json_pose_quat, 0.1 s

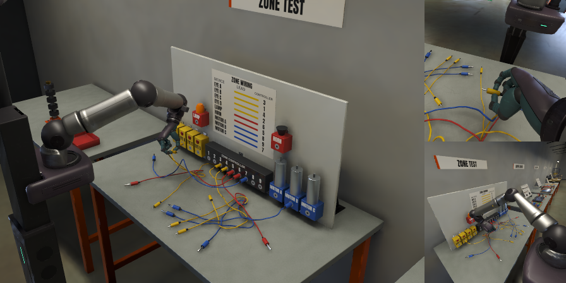R 519 -66 151, 2 -46 -89, -99 9 -6, 1, tips 17 35 106, 21 56 108, 7 45 62, -10 44 56, -22 42 50. Base. Camera -443 -1529 1077, 56 70 -45, 77 -64 -2
{"arm": {"position": [0.519, -0.066, 0.151], "rotation": [0.151, 0.651, -0.721, 0.181], "gripper": 0.001, "thumb": [0.017, 0.035, 0.106], "index": [0.021, 0.056, 0.108], "middle": [0.007, 0.045, 0.062], "ring": [-0.010, 0.044, 0.056], "little": [-0.022, 0.042, 0.050]}, "base": [0.000, 0.000, 0.000]}

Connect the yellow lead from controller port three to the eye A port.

{"arm": {"position": [0.531, 0.006, 0.151], "rotation": [0.105, 0.765, -0.600, 0.209], "gripper": 0.000, "thumb": [0.020, 0.049, 0.098], "index": [0.022, 0.042, 0.099], "middle": [0.007, 0.045, 0.063], "little": [-0.022, 0.042, 0.051]}}
